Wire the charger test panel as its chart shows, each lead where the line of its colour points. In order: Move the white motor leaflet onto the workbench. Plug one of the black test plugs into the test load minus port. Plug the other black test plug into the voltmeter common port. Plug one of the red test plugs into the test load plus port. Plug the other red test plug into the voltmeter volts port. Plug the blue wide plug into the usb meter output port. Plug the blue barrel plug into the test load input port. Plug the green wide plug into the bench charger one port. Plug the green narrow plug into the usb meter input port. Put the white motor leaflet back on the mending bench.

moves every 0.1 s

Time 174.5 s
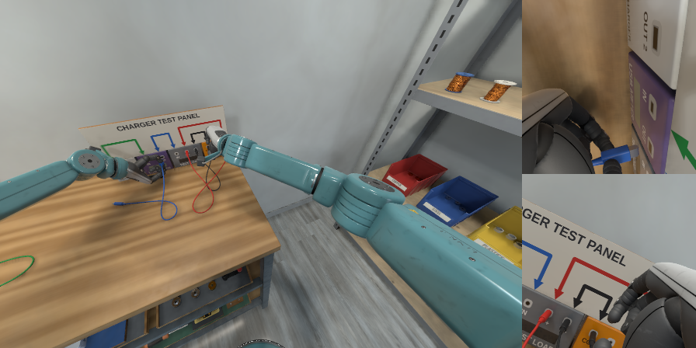C543 R456586375452580537476448582011t517528606i517565608m507543574e548564300 L412602376553507584494401513000t516465606i519446609m507455562e379558268 E500543

hold
hold
L500501502
L500501505
R500500500 L499501506
L498500506
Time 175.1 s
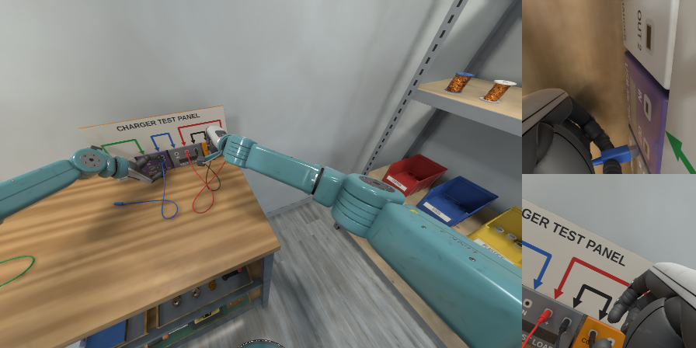C543 R456586375452580537476448582011t517528606i517565608m507543574e548564300 L412603377553507584494401513000t516465606i519446609m507455562e380559270 E500543

L497500506
L497500506
L498500504
hold
Lt502492496i502508495
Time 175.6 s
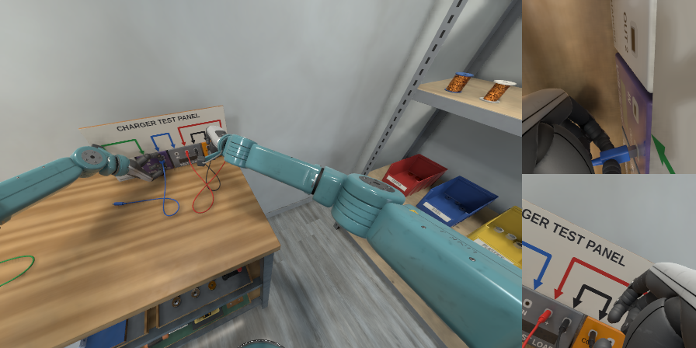C543 R456586375452580537476448582011t517528606i517565608m507543574e548564300 L411603379554508584494401513000t516465606i519446609m507455562e381559271 E500543

Lt502491496i502509494
hold
L498499501
L496499501
hold
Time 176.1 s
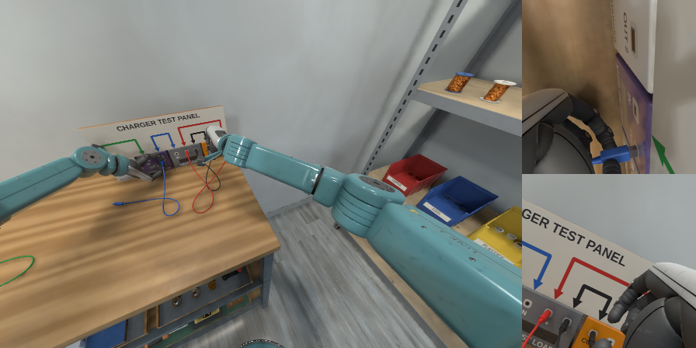C543 R456586375452580537476448582011t517528606i517565608m507543574e548564300 L411603379554508584494401513000t516465606i521446609m507455562e381559271 E500543

L497499501
hold
hold
L497498501498499500500t504484491i501515489m500500502
L497498501497499499500t505475483i503523481
L497498502t506472480i504525477m500500501
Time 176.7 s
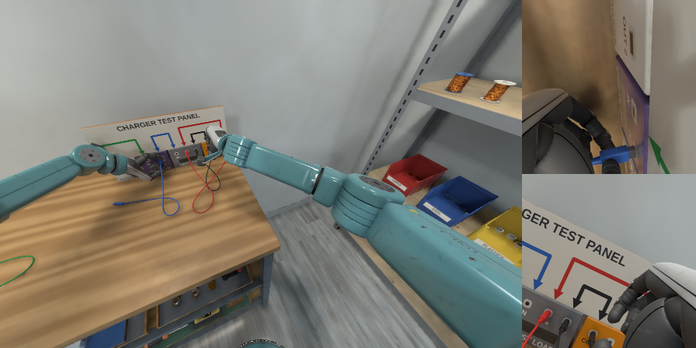C543 R456586375452580537476448582011t517528606i517565608m507543574e548564300 L410602379553509584493401515000t516464606i519446609m506455564e381559272 E500543

L497499503t506472480i506526476m500500499
L496499504500500500500
L496499504i507527475
L495498505
L494498505
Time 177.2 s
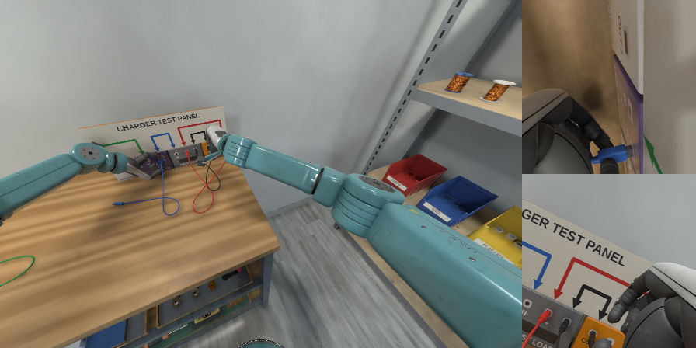C543 R456586375452580537476448582011t517528606i517565608m507543574e548564300 L410602380554510584493402516000t515463606i519445609m507455563e382559273 E500543

L494498506
L494498506
hold
L494498504
hold
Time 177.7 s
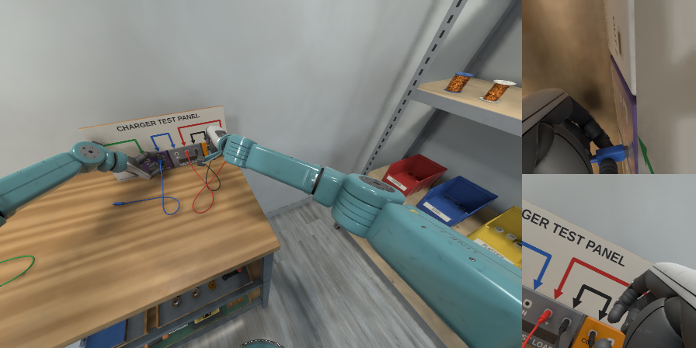C543 R456586375452580537476448582011t517528606i517565608m507543574e548564300 L410602381554510584493402516000t514462605i519445609m507455563e383559274 E500543

hold
L494498506501497501500
L494498507501496501500
hold
hold
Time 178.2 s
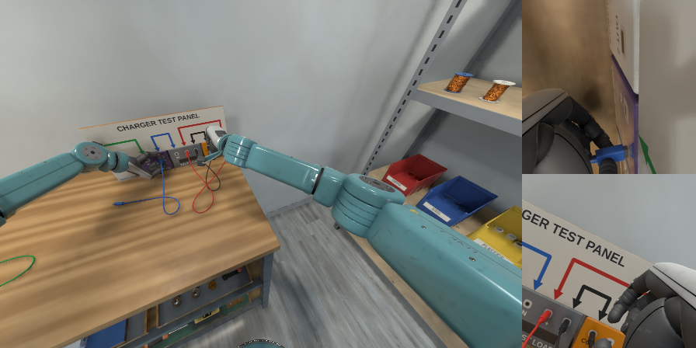C543 R456586375452580537476448582011t517528606i517565608m507543574e548564300 L410602382552510585493402516000t514462605i519445609m507455563e383559274 E500543

L492498507
L491498508500498501500
L492498508
L493498505501499500500
hold
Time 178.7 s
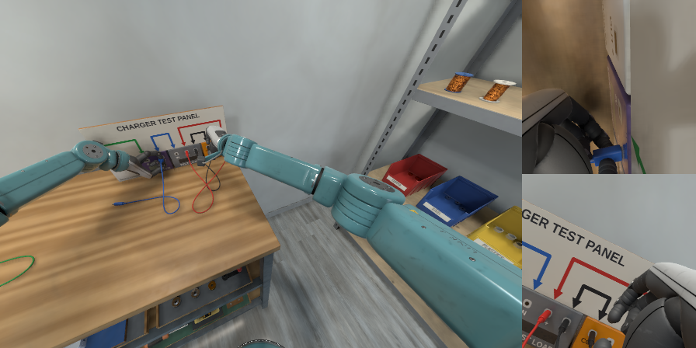C543 R456586375452580537476448582011t517528606i517565608m507543574e548564300 L409602383551510585493402516000t513462605i519445609m507455563e383559275 E500543

hold
L497499502500500500500t506480486i505522482
L499500501t502492496i502509495
L500500500t500501500i500500501
Li500499500
Lt500502500i499498500
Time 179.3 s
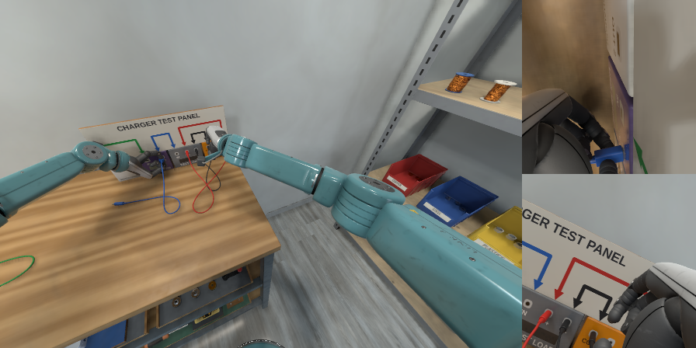C543 R456586375452580537476448582011t517528606i517565608m507543574e548564300 L409602382551510586492402516000t513464606i519444610m507455563e383559274 E500543

Lt500502499i499498499
Lt501506500i499494499m500500502
Lt502508501i499490498m500501506
Lt503505501i499492498
Lt503502501i500497499m500503506
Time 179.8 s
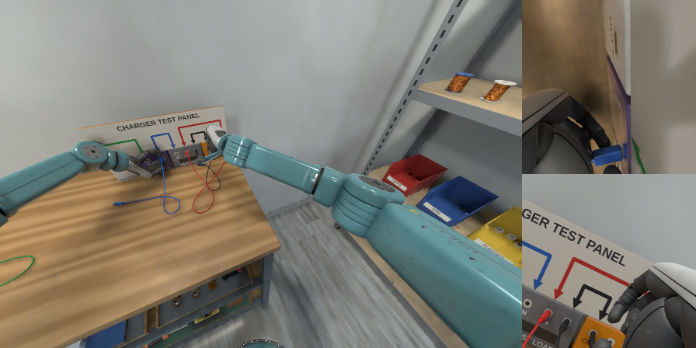C543 R456586375452580537476448582011t517528606i517565608m507543574e548564300 L409602382551510585492402516011t515471606i517434608m507456568e383559274 E500543

L501500497m500502506
L502500494i500501500m500501506
L502500492i500501500m500499505
L502500492m499498504
L502500492m500498501
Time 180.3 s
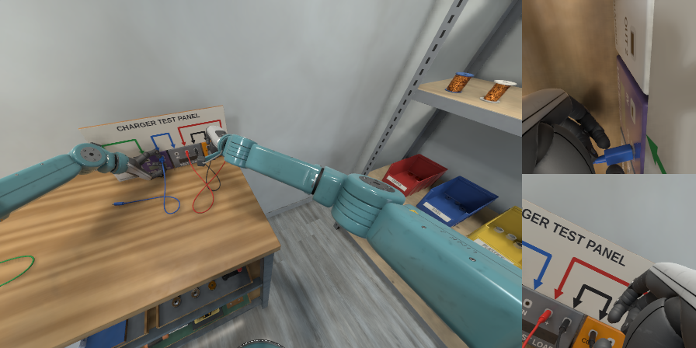C543 R456586375452580536476448582011t517528606i517565608m507543574e548564300 L410602380551510585493402516010t517471606i517435608m507458575e381558271 E500543

L502500493m500499499e495494495
Le497494497
L500499499m500500499
hold
hold
L501500501
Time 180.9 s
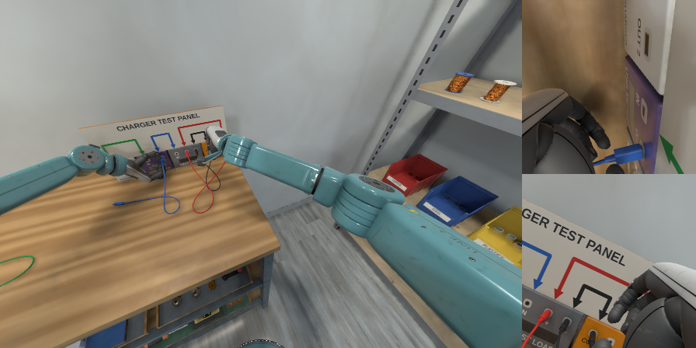C543 R456586375452580536476448582011t517528606i517565608m507543574e548564300 L411602377551510585492402516011t517471606i518435608m506457575e380557270 E500543

L502501501
L502501501
hold
hold
hold
Lt501495500i501505500
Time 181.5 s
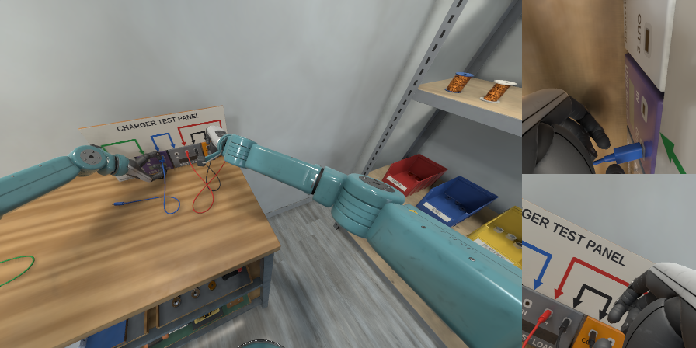C543 R456586375452580536476448582011t517528606i517565608m507543574e548564300 L411602378551510585492402516011t517471606i518435608m506457575e380557270 E500543

hold
Li500505500
Lt500498500i500505500
Li501505500
Lt500498500i501505500
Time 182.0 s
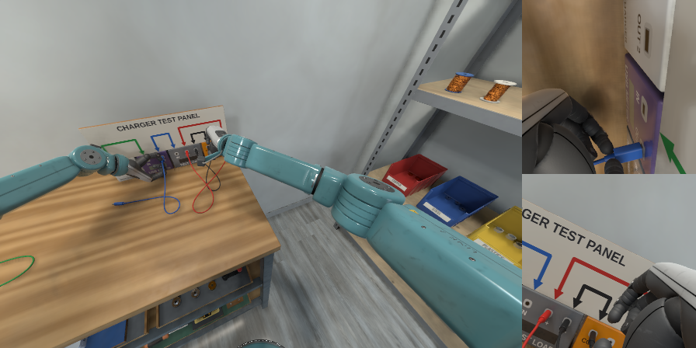C543 R456586375452580536476448582011t517528606i517565608m507543574e548564300 L411602378551510585492402516001t518466607i519443608m506457574e380557270 E500543

Lt500497500i501505500
Lt500497500i500505500
Lt500497500i499500500
Lt501491494i502510493m500500498
Lt503481486i505519485m500500497
Lt505472478i507526477m500500497
Lm500500497
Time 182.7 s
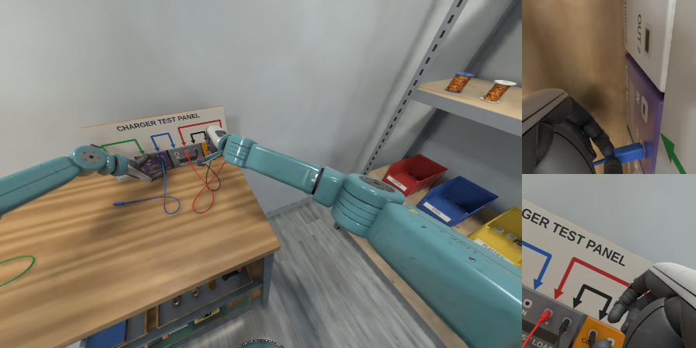C543 R456586375452580537476448582011t517528606i517565608m507543574e548564300 L411602378551510585493402516000t518464607i519446608m506456571e380557270 E500543

Li507526477m500500497
Lt505471477i507527476m500500497
Lm500500497
hold
Lt505471476m500500497
L499501500501500501500
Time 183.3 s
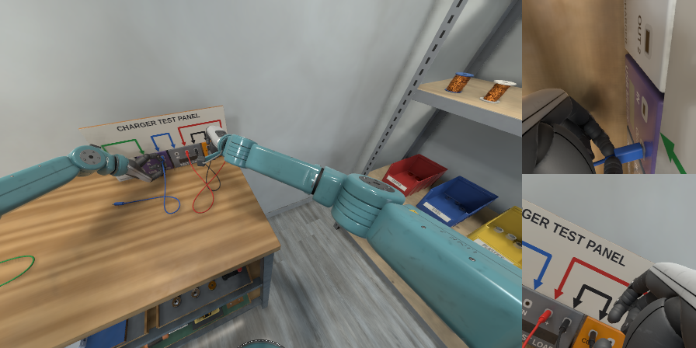C543 R456586375452580537476448582011t517528606i517565608m507543574e548564300 L411602378551510586493402516000t518463608i519446609m507456566e380557270 E500543

L499501500502500501500i507528475m500500497
L498501502
L498500503
L497499504m500499499
L496498505
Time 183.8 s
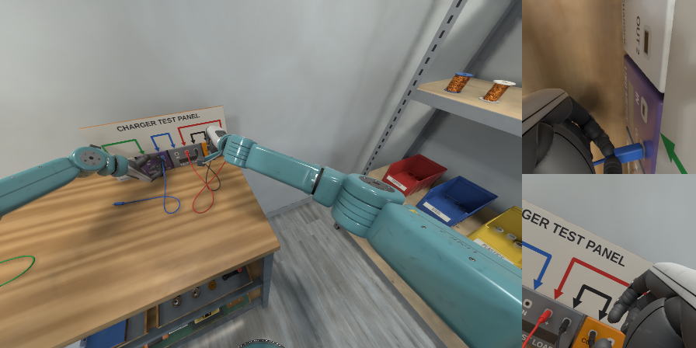C543 R456586375452580537476448582011t517528606i517565608m507543574e548564300 L411602378551509585494401514000t517463608i519445609m507456564e380557270 E500543

hold
L495498506
hold
hold
L494498506
L493498506
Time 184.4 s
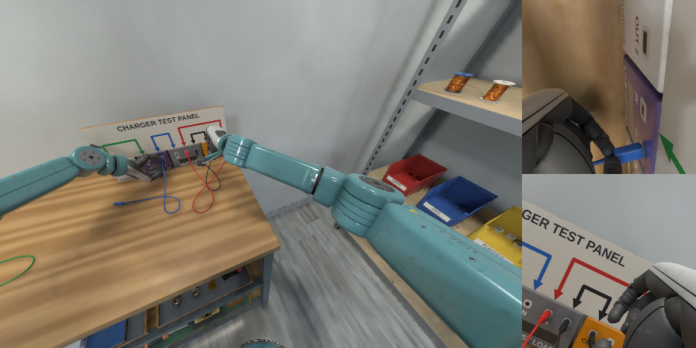C543 R456586375452580537476448582011t517528606i517565608m507543574e548564300 L410602378551510585494401515000t517463607i518445609m507455563e380557271 E500543

hold
hold
L497499503
L499499501
L500500499
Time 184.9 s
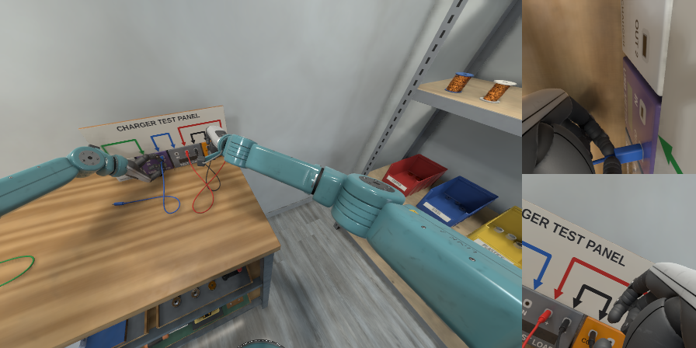C543 R456586375452580537476448582011t517528606i517565608m507543574e548564300 L410602378551509586493401514000t517463608i518445609m507455563e380557270 E500543

L501500498
L501500498
hold
hold
R510501496498502500500e511499502 L500501500t505474479i507526477
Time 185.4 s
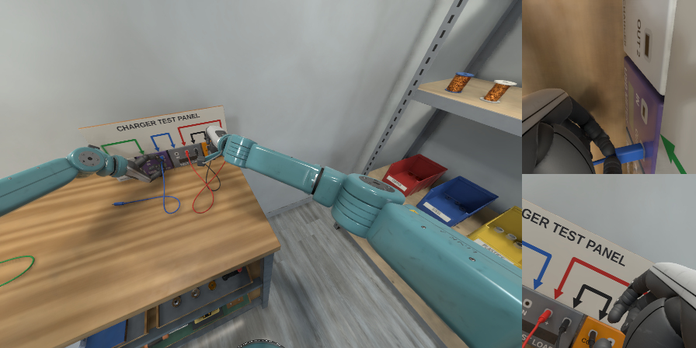C543 R456586375452580536476448582011t517528606i517565608m507543574e548564300 L411602377551509586493401514000t517462608i519445610m507455563e379557269 E500543

R520502493496504501500e521502502 Lt502486489i503513488m500501504
R527503491495506502500e526506501 L499500501t501503497i500496496m500500506
R529504489494507502500 L499500501t500509500i499489498m500502508
R533505488493508502500 L495499494t500511501i498488499m500501507
R537505487492508502500 L491496485t500508501i499492501m499500505
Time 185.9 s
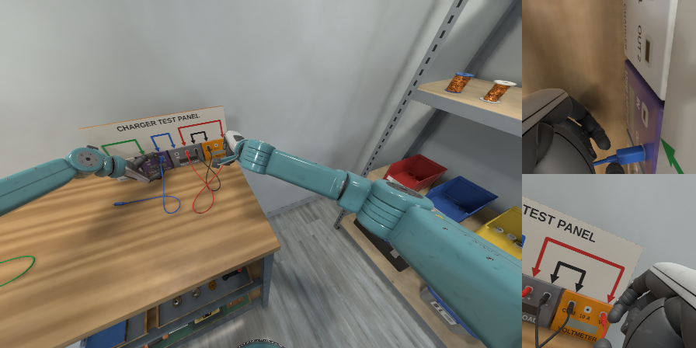C543 R472589369454582534489457590011t517528606i517565608m507543574e562568300 L409602376551509586493401514010t517471607i518435607m507457573e379557269 E500543

R539505486491509502500 L486492475499500502500t500502500
R539505486492509503500e532505494 L484487471498501504500i500501501m500499501
R539505486492508503500e533504493 L487481475496502509500
R539505486492508503500e532505491 L493478481494503514500i500501500
R539506486492508503500e530506490 L499477485493505517500
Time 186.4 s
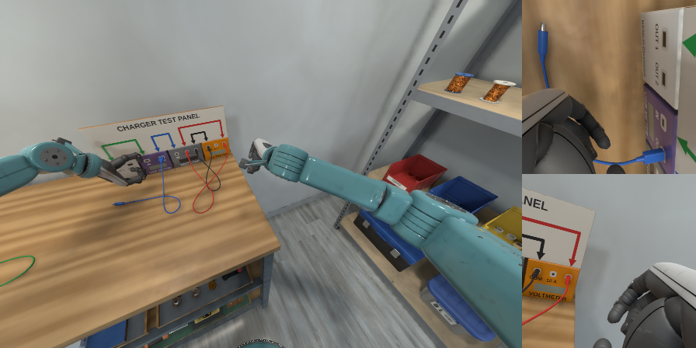C543 R493591362454584529506470595011t517528606i517565608m507543574e579572296 L403594363551523583510403521012t517472607i518435608m506456574e372549258 E500543

R539505486492508504500e530505488 L502478487493507517500
R539505486492509504500e530504486 L507482489494511514500
R539505487492509504500e530502485 L512486490496515511500
R539506487493508504500e530501484 L516489491497517510500
R539506486493507504500 L517490492498517509500
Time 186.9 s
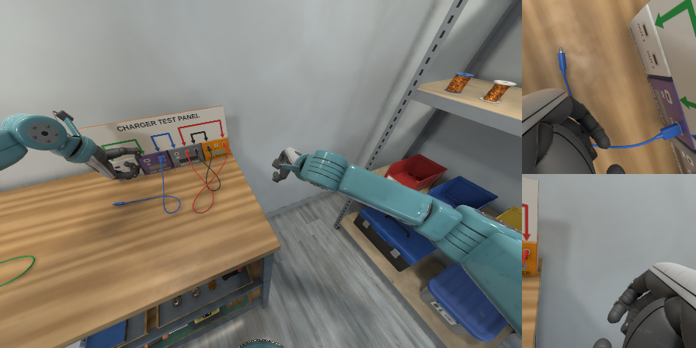C543 R512594355452584525521483596011t517528606i517565608m507543574e596574289 L408587357560541569535409523012t517472607i518435608m506456574e372545260 E500543

R539505486493507505500 L518491492498517509500
R537505487493508505500 L518491492499518509500
R531504489494507504500 L517491492500518508500
R525504491495505503500 L517491492500517508500
R522503492496504503500 L518491492500517509500
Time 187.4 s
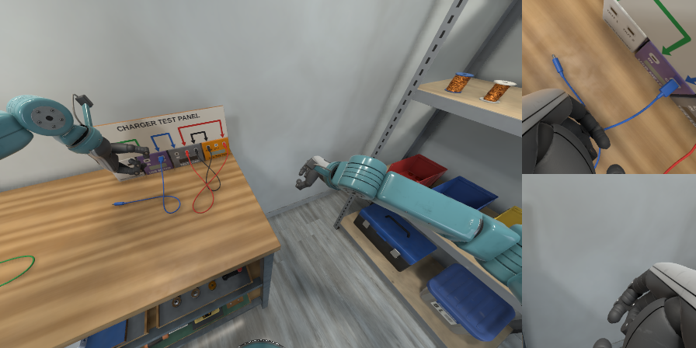C543 R531596348448582522534497594011t517528606i517565608m507543574e609574279 L419582352571554545557418508011t517472607i518435608m506456574e374543264 E500543

R520502493497503503500e516494487 L518491492501518509500
R512502496498502501500e510494493 L518491491502518508500
L518492491502517508500
L518492492503517508500
L519491492503517508500
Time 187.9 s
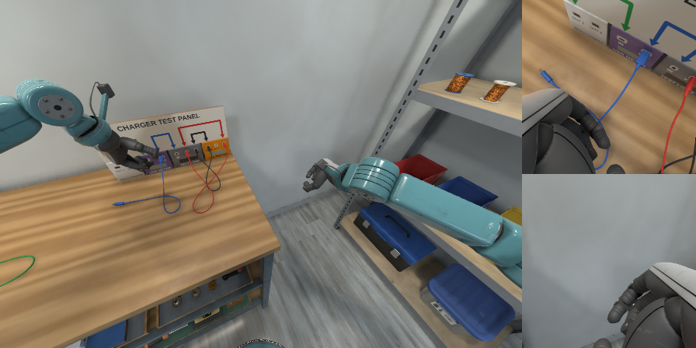C543 R535597346447582521537500593011t517528606i517565608m507543574e613572275 L429578346573564524568428485012t517472607i518435608m506456574e376541267 E500543

L519491491503518508500
L518491491504518508500
L518491491505517507500
L519491491505517507500
L519491491506517507500
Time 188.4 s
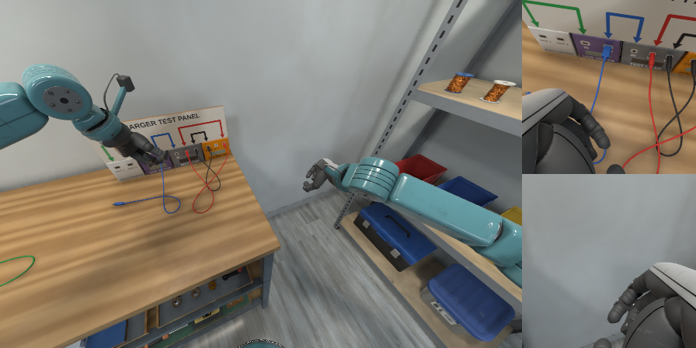C543 R535597346447582521537500593011t517528606i517565608m507543574e613572275 L438573341568573506568441457012t517472607i518435608m506456574e378539270 E500543

L519491491506518506500e503493504
L519492491506518506500
L518492491506517506500
L516493492505514504500
L513494494505511503500
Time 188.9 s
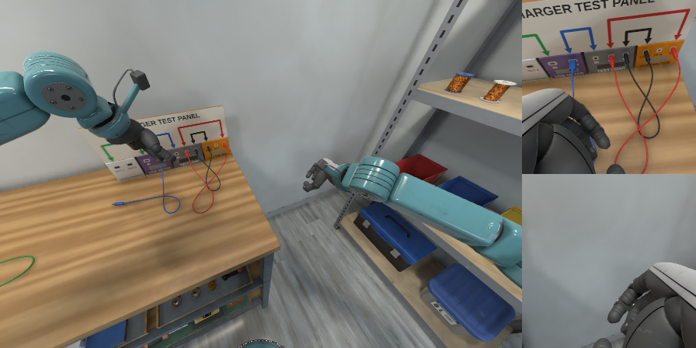C543 R535597346447582521537500593011t517528606i517565608m507543574e613572275 L447569336560580496557453433012t517472607i518435608m506456574e380536272 E500543

L511495495504510502500
L510496495504509502500
L506497497
L502499499501502500500
hold
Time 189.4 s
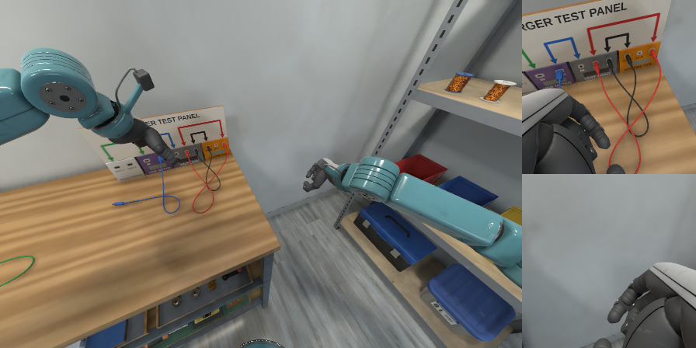C543 R535597346447582521537500593011t517528606i517565608m507543574e613572275 L451568334558581493551458425011t517472607i518435608m506456574e380536273 E500543

hold
B500501500
B500506504
B500516512
B500528521
R497499500500500500500 B500539529
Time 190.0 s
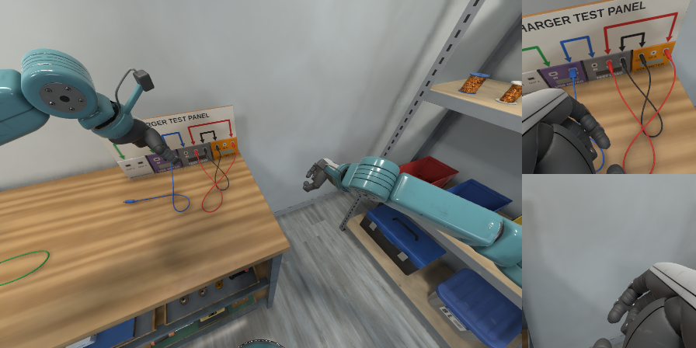C543 R535597346447582521537500593011t517528606i517565608m507543574e613572275 L450568334558582493551458425012t517472607i518435608m506456574e379536273 E500543

B499548536
B499555541
R499500499 B499560545
B498563547
B498564548
